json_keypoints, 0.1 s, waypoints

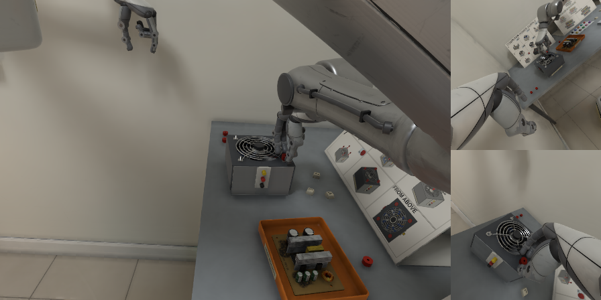R 537 -212 110, 3 1 -100, 61 79 3, 23, tips 15 31 134, 26 69 135, 6 71 135, -11 45 67. L 497 255 272, 0 0 -100, -56 83 0, 31, tips 13 -18 134, 16 -84 136, 7 -47 80, -11 -43 71. Base. Camera -1 -447 438, 69 52 -50, 63 -77 7
{"right": {"points": [533.8, -213.3, 230.3, 524.0, -229.0, 109.8, 550.4, -194.9, 110.9], "thumb": [15.4, 30.9, 133.9], "index": [25.5, 69.2, 135.0], "middle": [6.5, 71.4, 134.9], "ring": [-10.7, 44.9, 66.9]}, "left": {"points": [497.2, 254.8, 392.1, 482.8, 275.9, 272.1, 511.6, 233.3, 272.1], "thumb": [13.2, -17.8, 134.4], "index": [16.3, -84.1, 135.8], "middle": [6.9, -46.8, 79.9], "ring": [-10.8, -43.5, 71.4]}, "base": [0.0, 0.0, 0.000]}

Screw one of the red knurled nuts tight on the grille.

{"right": {"points": [537.2, -217.8, 233.1, 530.6, -233.5, 112.3, 547.3, -193.3, 114.0], "thumb": [15.2, 30.5, 133.8], "middle": [6.4, 70.7, 134.9], "ring": [-10.6, 43.7, 70.3]}, "left": {"points": [497.5, 255.4, 391.9, 483.0, 276.7, 271.9, 511.7, 234.1, 271.9], "thumb": [13.1, -17.8, 134.5], "index": [16.3, -84.0, 135.8], "middle": [6.9, -47.0, 80.0], "ring": [-10.8, -43.6, 70.7]}, "base": [0.5, 0.1, 0.000]}
